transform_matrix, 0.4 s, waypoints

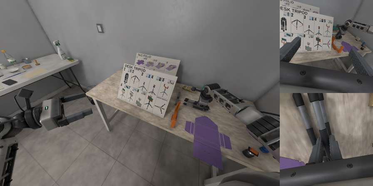R 487 -582 806, 28 -26 -93, 67 -63 38, 15. L 420 130 1064, 37 -92 -13, -92 -38 7, 110. Base. Head -14 41. Camera 122 -20 1338, 73 -18 -66, -24 -97 0
right matrix: 0.684 0.675 0.276 0.487 0.729 -0.634 -0.259 -0.582 0.000 0.378 -0.926 0.806; gripper: 0.015
left matrix: 0.113 -0.923 0.367 0.420 -0.092 -0.378 -0.921 0.130 0.989 0.070 -0.128 1.064; gripper: 0.110
base: 0.000 0.000 0.000
head: -0.244 0.720

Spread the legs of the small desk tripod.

right matrix: 0.691 0.669 0.273 0.486 0.723 -0.640 -0.261 -0.581 0.000 0.378 -0.926 0.826; gripper: 0.000
